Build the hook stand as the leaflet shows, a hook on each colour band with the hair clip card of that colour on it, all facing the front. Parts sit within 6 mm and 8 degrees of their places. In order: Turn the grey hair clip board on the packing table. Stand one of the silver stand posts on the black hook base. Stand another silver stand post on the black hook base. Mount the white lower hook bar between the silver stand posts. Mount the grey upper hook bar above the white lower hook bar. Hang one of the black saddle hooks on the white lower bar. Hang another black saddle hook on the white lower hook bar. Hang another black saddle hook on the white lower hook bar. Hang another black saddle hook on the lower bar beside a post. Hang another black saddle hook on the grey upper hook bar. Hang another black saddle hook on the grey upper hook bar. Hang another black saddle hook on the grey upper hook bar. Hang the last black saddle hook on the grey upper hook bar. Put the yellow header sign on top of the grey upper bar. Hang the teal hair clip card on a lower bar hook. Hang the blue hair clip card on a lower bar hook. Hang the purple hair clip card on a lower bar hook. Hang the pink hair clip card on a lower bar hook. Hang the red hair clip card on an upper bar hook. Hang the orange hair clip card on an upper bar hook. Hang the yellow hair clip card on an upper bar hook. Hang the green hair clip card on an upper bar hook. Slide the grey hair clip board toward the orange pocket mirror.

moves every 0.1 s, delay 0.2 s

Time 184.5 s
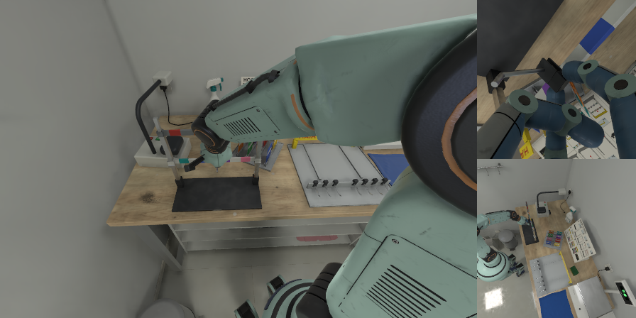C545 R477608355489586550484449584024t500529602i515506648m487507648e537510270

R452498511516501503500
R459498509514501502500
R472499506510501502500
R482500504507500501500
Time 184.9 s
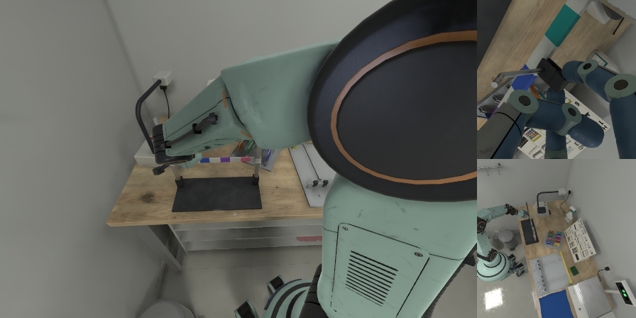C545 R458606360488574567487432572024t500529602i515506648m487507648e528512276

R492500502
R498500501501500500500
hold
hold
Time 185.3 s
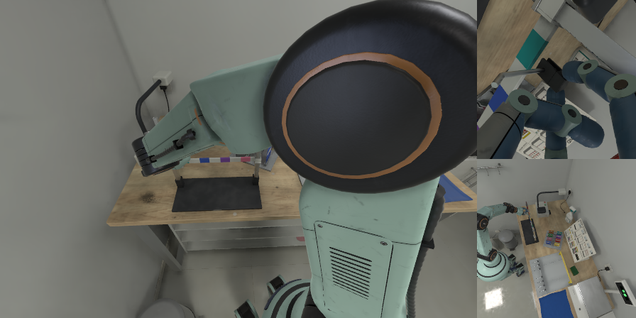C545 R451606361488568573488426567024t500529602i515506648m487507648e521515279

R500501500501500501500
R500501500501501501500
R500503499502502501500
R500505499503502501500
R500507499503501501500
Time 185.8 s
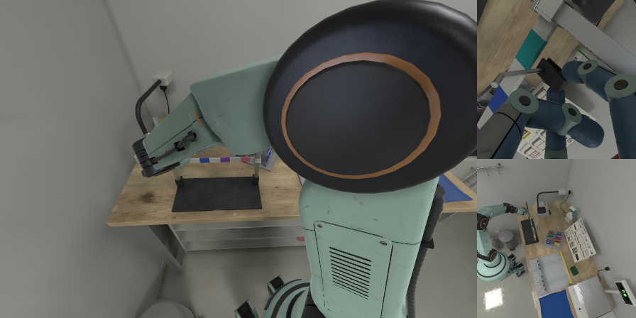C545 R451606361488567573490426566024t500529602i515506648m487507648e521515280

R499509500503501502500
R499511500
R500512500
R501510500
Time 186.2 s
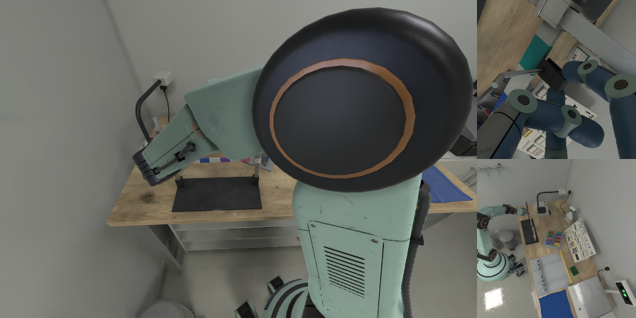C545 R451609361489563577493423563024t500529602i515506648m487507648e519516280

R500507500
hold
hold
hold
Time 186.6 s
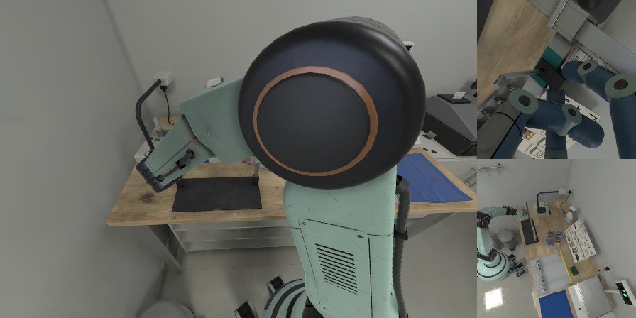C545 R451613361489563577493422563024t500529602i515506648m487507648e517517282

hold
Ri503502500m497502500
hold
Rm497502500
